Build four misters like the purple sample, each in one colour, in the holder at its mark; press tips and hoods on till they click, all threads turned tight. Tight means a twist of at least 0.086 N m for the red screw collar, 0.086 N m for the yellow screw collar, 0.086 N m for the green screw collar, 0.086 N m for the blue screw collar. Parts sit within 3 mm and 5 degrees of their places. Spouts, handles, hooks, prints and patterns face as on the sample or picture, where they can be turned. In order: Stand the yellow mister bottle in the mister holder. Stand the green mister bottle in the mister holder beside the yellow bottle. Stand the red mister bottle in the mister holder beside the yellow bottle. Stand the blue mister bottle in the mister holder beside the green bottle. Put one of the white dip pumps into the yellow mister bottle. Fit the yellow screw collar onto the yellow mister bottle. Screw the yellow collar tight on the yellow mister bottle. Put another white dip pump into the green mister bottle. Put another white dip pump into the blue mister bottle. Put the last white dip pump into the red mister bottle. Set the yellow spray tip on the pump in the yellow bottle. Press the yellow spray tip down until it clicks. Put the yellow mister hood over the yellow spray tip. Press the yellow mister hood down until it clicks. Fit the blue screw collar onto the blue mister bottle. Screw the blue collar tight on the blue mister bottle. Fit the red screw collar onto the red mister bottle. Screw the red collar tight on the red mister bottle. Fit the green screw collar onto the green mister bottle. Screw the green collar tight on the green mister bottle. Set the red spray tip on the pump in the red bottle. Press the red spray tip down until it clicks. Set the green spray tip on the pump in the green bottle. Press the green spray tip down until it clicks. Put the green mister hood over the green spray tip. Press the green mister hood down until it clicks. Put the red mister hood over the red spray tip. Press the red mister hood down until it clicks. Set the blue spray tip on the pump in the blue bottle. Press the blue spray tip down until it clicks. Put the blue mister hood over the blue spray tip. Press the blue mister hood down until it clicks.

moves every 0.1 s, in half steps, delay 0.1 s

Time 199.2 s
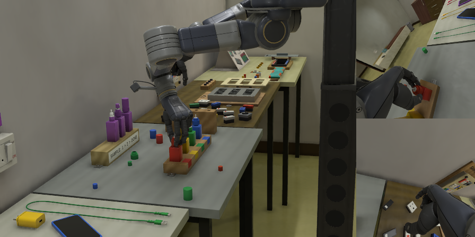C515 R503596777500600500431500572047t515504624i515589625m506543574r490540566l478539560e594516777 L501614627500600502447498585019t515471624i524437625m506437625r490457556l478459551e496534582

L502498499500472500500t500502500i500498500m500498500e503504491
L501498497502446499500t500503500i500497500m500497500
L501498497502420499500t500504500i500496500m500496500e516520459
L501500497501400497500t500505500i500493500m500494500r500502502l500501501e524522444
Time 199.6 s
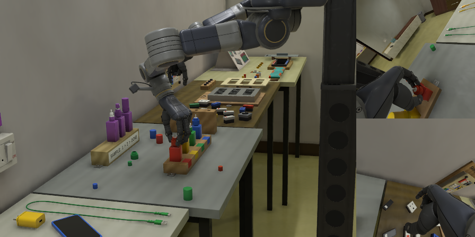C515 R503596777500600500431500572047t515504624i515589625m506543574r490540566l478539560e594516777 L501614628499600502419498558026t515475624i524433625m506433625r490457556l478459551e499537577

L501500497501394497500r500501504l500501503
L501498497501394497500m500497501r500502507l501503504e543524425
L503498497503392497500l501501505e551516423
L503500497501392497500r500500504
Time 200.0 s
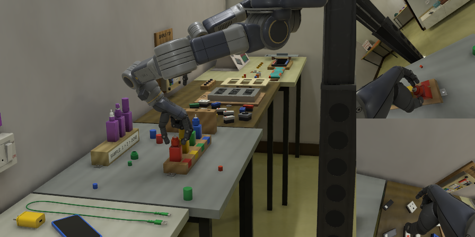C515 R503596777500600500431500572047t515504624i515589625m506543574r490540566l478539560e594516777 L501614627499600502400499491035t515478624i524428625m506428625r490459561l478461555e505541565

L502500499501394497500r500500502l500500502e571518421
L502498499501394497500r500500502l500500502
L501498497501392497500e583506431
L502500499502394499500r500501501l501500502e581490438
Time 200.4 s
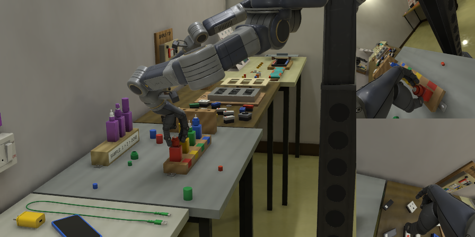C515 R503596777500600500431500572047t515504624i515589625m506543574r490540566l478539560e594516777 L501614627499600502439501421035t515478624i524428625m506428626r490459565l478461558e520544548

L502500499502400499500r500501501
L502500499501408497500l500500501e552468465
L500498500501418497500
L503498501502430499500e523476486
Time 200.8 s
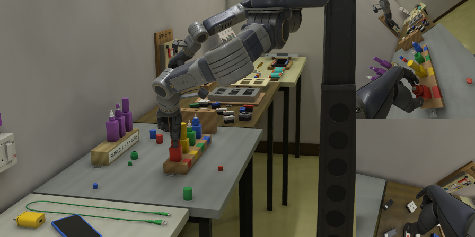C515 R503596777500600500431500572047t515504624i515589625m506543574r490540566l478539560e594516777 L501614627499600502508502400035t515478624i524428625m506428626r490460566l479461560e535540537

L504498501502436499500e537522486
L504500501501436497500
L502500499499432498500
L497498499500426500500
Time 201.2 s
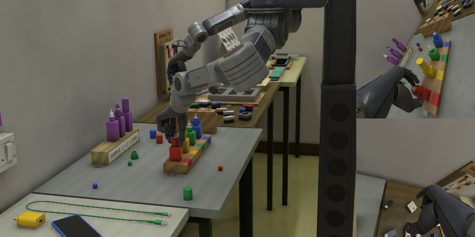C515 R503596777500600500431500572047t515504624i515589625m506543574r490540566l478539560e594516777 L501614627500600502554502416035t515478624i524428625m506428626r490460566l478461560e543543534

L497498499500416500500
L497500499499404498500
L497500499499394498500
L497498499499392498500
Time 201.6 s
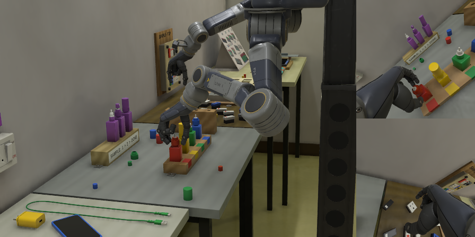C515 R503596777500600500431500572047t515504624i515589625m506543574r490540566l478539560e594516777 L501614627499600503595501468035t515478624i524428625m506428626r490460566l478461560e557572543

L500498500499400498500
L504502499499420498500e510578625
L508504498497448497500
L505504496497476497500
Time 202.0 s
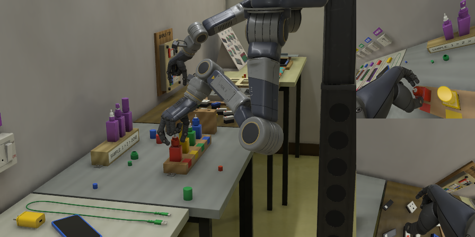C515 R503596777500600500431500572047t515504624i515589625m506543574r490540566l478539560e593516777 L500613628498600504594500534035t515478624i524428625m506428626r490460566l478461560e559596570

hold
L501502497
hold
hold
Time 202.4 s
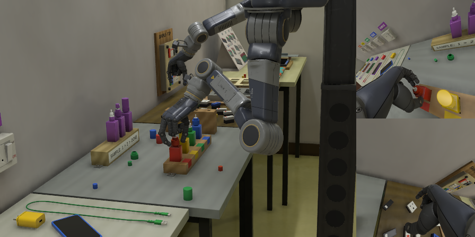C515 R503596777500600500431500572047t515504624i515589625m506543574r490540566l478539560e594516777 L500614627499600502592500540035t515478624i524428625m506428626r490460566l478461560e560598575

L504500499t500498500i500503500m500503500
L504502499t500489500i500511500m500511500
Lt501496499i500502499m500502499
Lt501487497i499506498m500506497r500500498l500500498
L502500499t500501500i500504500m500503500r499500500l501500500
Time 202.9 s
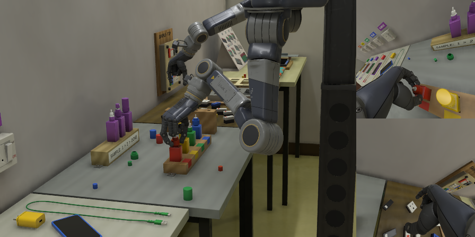C515 R503596777500600500431500572047t515504624i515589625m506543574r490540566l478539560e594516777 L501614628499600502592500540022t515472624i524434625m506435625r490460566l478461560e560598575

L502500499501504502500t501492498i499506499m500506499r500500499l501500499
L502498499501526502500t502482495i499510498m500510497r500499498l500499498
L499500498500550500500t503474491i498512496m499511495r500500497l501500497
L501500497499576503500r500500497l501500497
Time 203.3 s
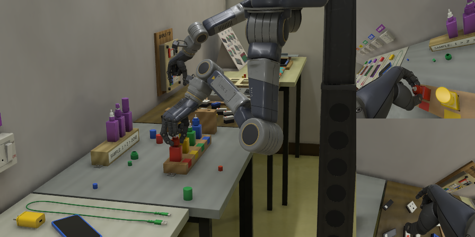C515 R503596777500600500431500572047t515504624i515589625m506543574r490540566l478539560e594516777 L501614628499600502595501532019t515470624i523436625m506437625r490460564l479461558e559596571

L503500497501592502500i498513496m499512495r500500497l501499498e501406378
L503502497500600500500r500500497l500500498
L502502499501600502500t501476491r500500497l500500498
L503502501501594502500l500500498
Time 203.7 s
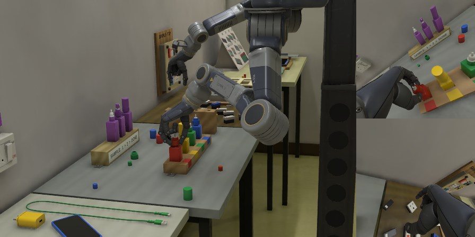C515 R503596777500600500431500572047t515504624i515589625m506543574r490540566l478539560e594516777 L501615627500600501595501468017t516469624i523436625m505437624r490460560l479460555e557577546

L504502501501588502500r500499498l500499498
L502500499503578501500
L499500498503564501500
L499502498501554502500r499499499l500499499
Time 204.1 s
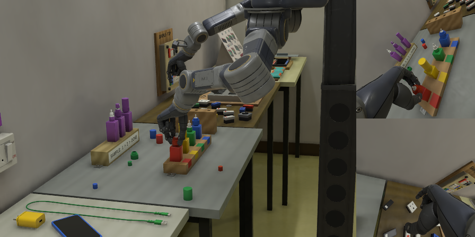C515 R503596777500600500431500572047t515504624i515589625m506543574r490540566l478539560e593516777 L501614628500600502555502416017t516469624i523436625m505437624r490459558l479460552e544545534

L497502499499552503500e457458516
L498502501499560503500e496544506
L503500501501570502500r500499499e502578508
L504500501503578501500
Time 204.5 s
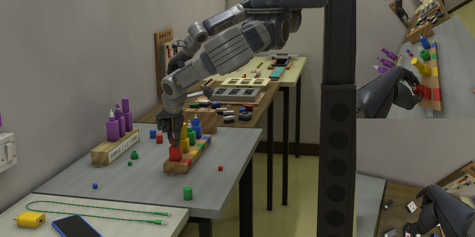C515 R503596777500600500431500572047t515504624i515589625m506543574r490540566l478539560e594516777 L500615627499600501515501401017t516469624i523436625m505437624r490458557l478459552e536536536

L503502501500588500500
L503502501499598503500e426518551
L503502501499602503500
L503502501499602503500e417496569
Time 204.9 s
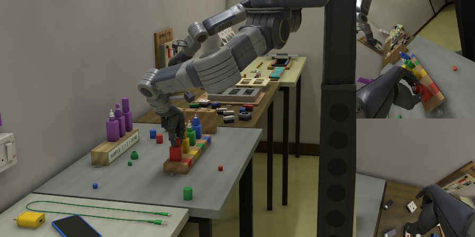C515 R503596777500600500431500572047t515504624i515589625m506543574r490540566l478539560e594516777 L501615627499600502452501412017t516469624i523436625m505437625r490458556l478458551e527545543

L503502501499602503500
L502502499499602503500t500476491r500499499e426484578
L504502499499602503500
L504502499497602503500e441472584
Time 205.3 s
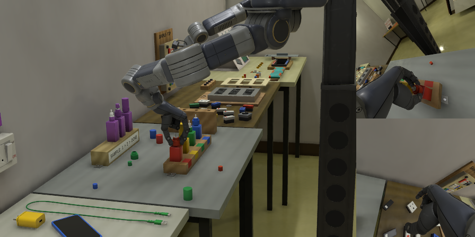C515 R503596777500600500431500572047t515504624i515589625m506543574r490540566l478539560e594516777 L501615628499600503405500470017t516469624i523436625m505437625r490457556l478458551e510543558

L502502499497602505500e448464582
L502502499499602504500
L502502499499602503500e471482566
L501504497497596503500
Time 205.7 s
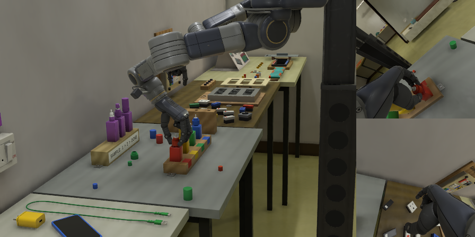C515 R503596777500600500431500572047t515504624i515589625m506543574r490540566l478539560e594516777 L501615628499600503411498545017t516469624i523436625m505438625r490457556l478458551e500537574

L501502497499578503500t496476490i498514495m501509496e484480547
L501502497499556503500
L501502496501530502500t491476491m501506497
Lt489477491
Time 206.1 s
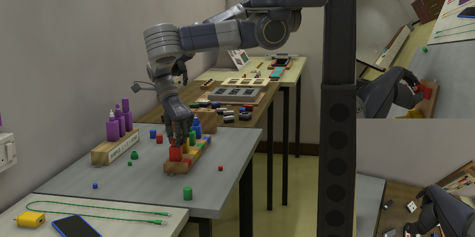C515 R504596777500600499431500572047t515504624i515589625m506543574r490540566l478539560e594516777 L501615628499600502450498587016t523469623i523435625m505441624r490457556l478458551e496533584

hold
Lt487477491i499515495m501506498
Lt491484495i499511497m501504499
L499500496t497495499i500503500m500501500
Lt500501500i500499500m500499500
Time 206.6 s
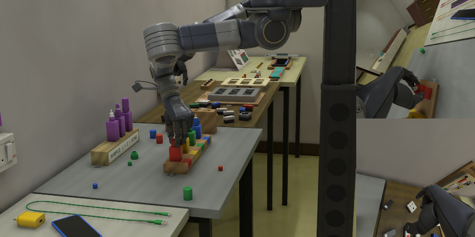C515 R504596777500600500431500572047t515504624i515589625m506543574r490540566l478539560e594516777 L501615628500600503454498589016t523469624i523435625m505441624r490457556l478458551e496533584

L499500496t500502500i500498500m500497500
L501494496t499503500i500497500m500496500
L501474497t498504500i500496500m500494500r500500501
L500454500500498500500t495508500i500493499m500490500r500501502l500501504
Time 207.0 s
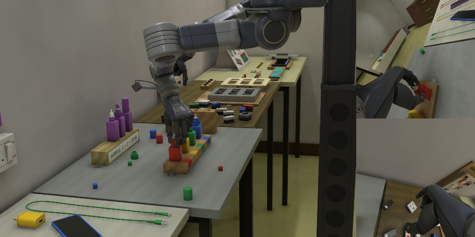C515 R503596777500600500431500572047t515504624i515589625m506543574r490540566l478539560e594516777 L501614627499600503454497589023t523472624i523432626m505437624r490457556l478458551e496533584

Re498504501 L494442506500488500500t494506501i500496500m501491501r500502506l500501503e499468498
L485440513500474500500t495504500r500501504l501502505e499454509
L468454525499450498500t496502500r500503504l501501504e497460518
L453474538499432498500r500502504l501501504e495492523
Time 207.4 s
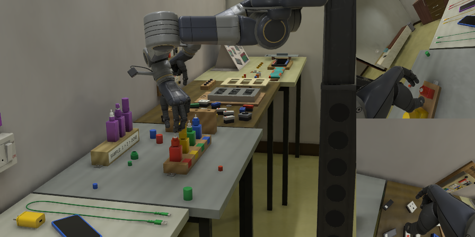C515 R503596777500600500431500572047t515504624i515589625m506543574r490540566l478539560e594516777 L498601630499600502441498581037t517479624i523427626m506428625r490459561l479460556e496525583

L445492545499422498500m500499500l500500502e494520521
L441506546499418498500l500500502e495530518
L441516546502416499500r500499501l500500501e494534521
L443522545500416500500r500499501e496536520
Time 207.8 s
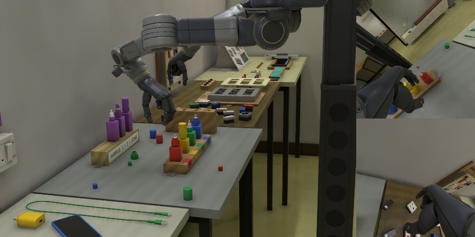C515 R503596777500600500431500572047t515504624i515589625m506543574r490540566l478539560e594516777 L485601640500600501406500533038t515480624i523427626m506427625r490461565l478461559e495527588

L447530544500416500500r500499501e499536515
L448536542500416500500e504546505
L450544539501416502500e503550501
L455552535501418502500e506546494
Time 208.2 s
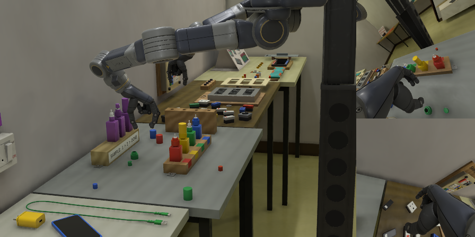C515 R503596777500600500431500572047t515504624i515589625m506543574r490540566l478539560e594516777 L473608650501600500405501470038t515480624i523427626m506427625r490460566l479461560e495535591

L461556529501420502500e506540487
L471558522500430500500e510538484
L483558514501456502500e510538493
L494550506501478502500e509532501
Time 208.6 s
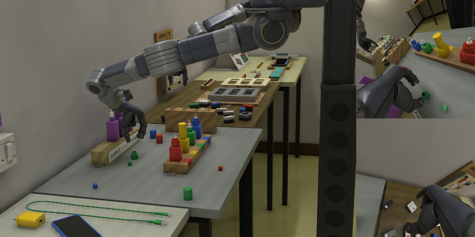C515 R503596777500600500431500572047t515504624i515589625m506543574r490540566l478539560e594516777 L465620656501600500435500424038t515480624i523427626m506427625r490460566l479461560e496544589

L501528502501492502500e505516503
L502508499e501504504
hold
hold
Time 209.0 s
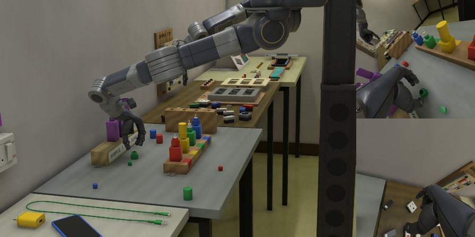C515 R503596777500600500431500572047t515504624i515589625m506543574r490540566l478539560e594516777 L465625657500600500439500421038t515480624i523427626m506427625r490460566l479461560e497548589

hold
hold
Le506522500
Le510536499
Le513536500
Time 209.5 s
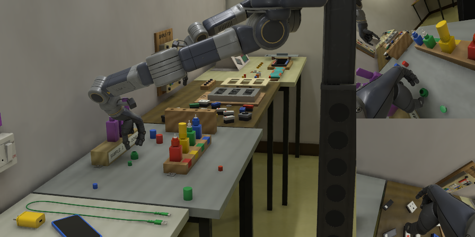C515 R503596777500600500431500572047t515504624i515589625m506543574r490540566l478539560e594516777 L465625657500600500439500421038t515480624i523427626m506427625r490460566l479461560e498552588

Le509528503
hold
hold
hold
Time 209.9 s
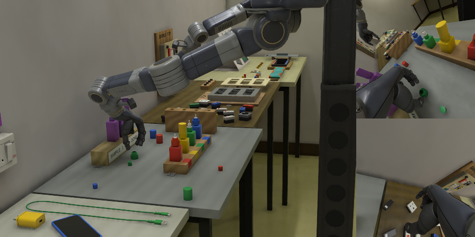C515 R503596777500600500431500572047t515504624i515589625m506543574r490540566l478539560e594516777 L465625657500600500439500421038t515480624i523427626m506427625r490460566l479461560e500555588

L500514500t500497500i500502500m500501500
L500528500t500492499i500504499m500503499r500500499l500500498
L502532499t500499500i501500500m500501500r500500501l501500500
L502530499r500500501
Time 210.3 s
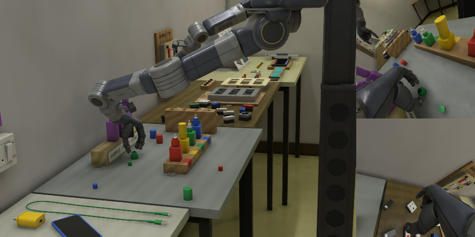C515 R503596777500600500431500572047t515504624i515589625m506543574r490540566l478539560e594516777 L464629657500600500439500421031t515475624i523430625m506428625r490460565l478461559e500557590

L501524497l500500501
L501516497
hold
L502500499
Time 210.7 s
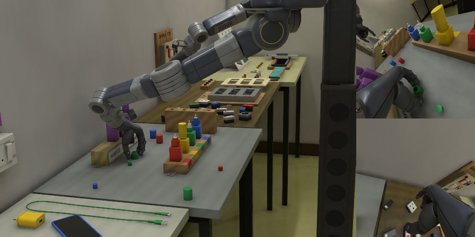C515 R503596777500600500431500572047t515504624i515589625m506543574r490540566l478539560e594516777 L464634657500600500439500421035t515478624i524428626m506428625r490460566l479461560e501560592

hold
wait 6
Lt500492500i500509500m500508500
L503500497t500489500i500512500m500511500
Lt500498500i499502500m500501500
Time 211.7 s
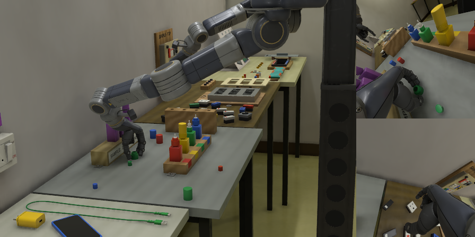C515 R503596777500600500431500572047t515504624i515589625m506543574r490540566l478539560e594516777 L464634657500600500439500421027t515474624i524433626m506432625r490460566l478461560e501560592

Lt500494499i499503499m500501499r500500498l500500499
L502500499t501489497i499505498m500503498r500500497l501500497
L502496499t501487497i499507498m500506498r500500497
L504476499i499508498r500500497l501499497
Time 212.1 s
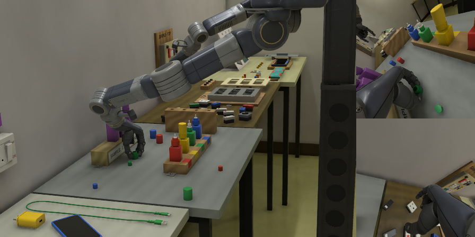C515 R503596777500600500431500572047t515504624i515589625m506543574r490540566l478539560e594516777 L464634657500600500439500421019t515470624i524435625m506435624r490460564l479461557e501560592

L503452497500498500500m500505499r500500497
L510426499500484500500r500500497l500500498e500470454
L520410502500466500500r500500497l500500498e505464431
L535416504500446500500e519470414
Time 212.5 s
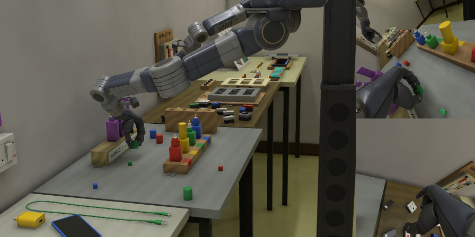C515 R503596777500600500431500572047t515504624i515589625m506543574r490540566l478539560e594516777 L466622657500600500446500416019t515470624i524436625m506436625r490460561l479460555e500556586

L548428506500432500500r500499497l500499498e528470409
L557440507500432500500e525454421
L562454510502438499500e517442442
L561462512502442499500r499499499l500499498
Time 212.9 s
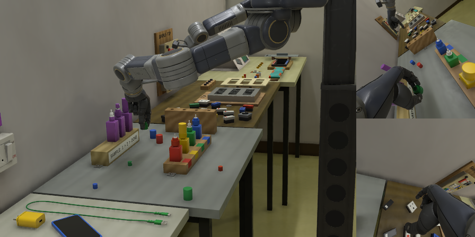C515 R503596777500600500431500572047t515504624i515589625m506543574r490540566l478539560e594516777 L476608659499600499491499400019t515470624i524436625m506436625r491459558l479459553e505547567

L560468510501444497500
L562474510501446497500e507476483
L562478510501448497500r500499499e510524491
L564482511499444498500e509572508
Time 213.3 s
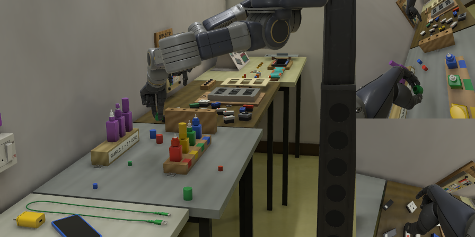C515 R503596777500600500431500572047t515504624i515589625m506543574r490540566l478539560e594516777 L489601661500600499532500405019t515470624i524436625m506436625r490458557l478458551e508536560

L573484512500434500500e506604532
L578486515501430502500e490592562
L578498515500434500500
L569512512500446500500
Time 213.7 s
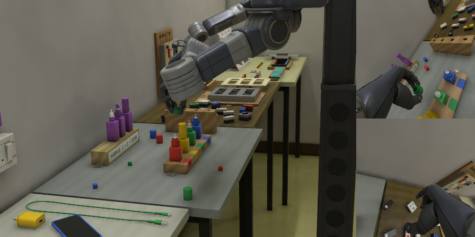C515 R503596777500600500431500572047t515504624i515589625m506543574r490540566l478539560e594516777 L507598664500600501576500435019t515470624i524436625m506436625r490458556l478458551e507558571

L544526505498470501500
L519530500498490501500
L506520498
hold
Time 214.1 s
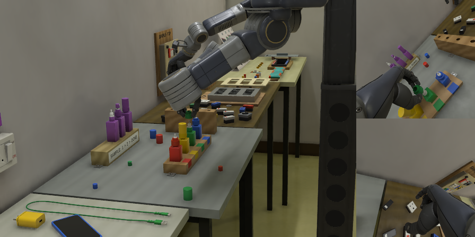C515 R503596777500600500431500572047t515504624i515589625m506543574r490540566l478539560e594516777 L513603666500600500584500446019t515470624i524436625m506436625r490458556l478458551e507563578

L501500497
hold
hold
L501514497
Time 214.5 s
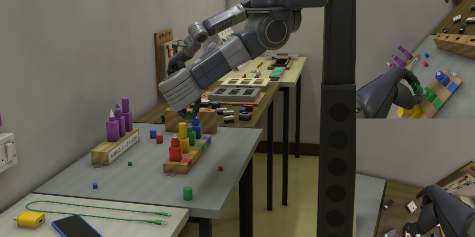C515 R503596777500600500431500572047t515504624i515589625m506543574r490540566l478539560e594516777 L513603665500600500584500446019t515470624i524436625m506436625r490458556l478458551e507563578

L499530498498500501500
L502536499e504506499
L502532499
L501524497
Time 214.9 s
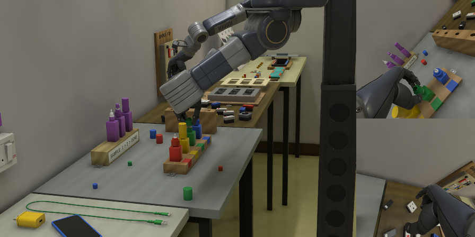C515 R503596777500600500431500572047t515504624i515589625m506543574r490540566l478539560e594516777 L513610666500600499584500446019t515470624i524436625m506436625r490458556l478458551e508565578

L501518497
hold
hold
hold
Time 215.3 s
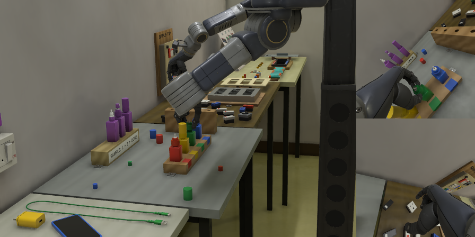C515 R503596777500600500431500572047t515504624i515589625m506543574r490540566l478539560e594516777 L512613666500600499584500446019t515470624i524436625m506436625r490458556l478458551e509566577

L499502498500526500500
L499502498500556500500e492440450
L501502497499582498500
L501502497499594498500e476374457
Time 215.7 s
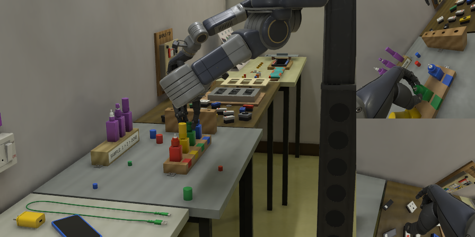C515 R503596777500600500431500572047t515504624i515589625m506543574r490540566l478539560e594516777 L513613666500600499565499424019t515470624i524436625m506437625r490458556l478458551e508560572

L499502498501578497500
L499502498502558499500
L501502497502548499500
L501502497499544498500
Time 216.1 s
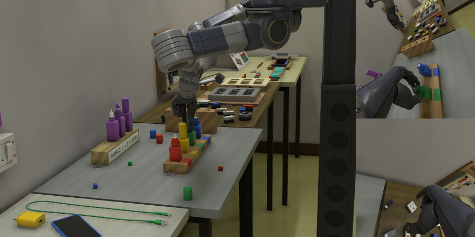C515 R503596777500600500431500572047t515504624i515589625m506543574r490540566l478539560e594516777 L512613666500600499517499401019t516470624i524436625m506437624r490458556l478458551e503536568

L499502498500544500500e483424545
L497502499500542500500
L499500498500540500500
L502500499500540500500
